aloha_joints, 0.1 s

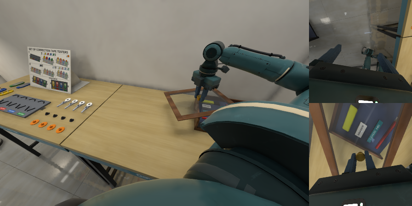R joints 75 105 -64 117 98 -99 116, 282 -483 131, -2 -1 -100, -98 21 2, 25. L joints 148 62 -129 82 112 -108 26, 425 445 287, 0 0 -100, 22 -98 0, 110. Torso joints 296. Base. Head -38 39. Camera 97 -53 434, 61 -48 -64, -62 -78 0
[2.580, 1.085, -2.255, 1.426, 1.954, -1.877, 0.462, 1.00, 1.306, 1.825, -1.124, 2.041, 1.717, -1.735, 2.020, 0.23, 0.296, 0.000, 0.000, 0.000, -0.668, 0.689]

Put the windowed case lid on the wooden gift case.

[2.580, 1.085, -2.255, 1.426, 1.953, -1.877, 0.462, 1.00, 1.328, 1.966, -1.173, 2.044, 1.735, -1.705, 2.104, 0.16, 0.296, 0.000, 0.000, 0.000, -0.670, 0.689]
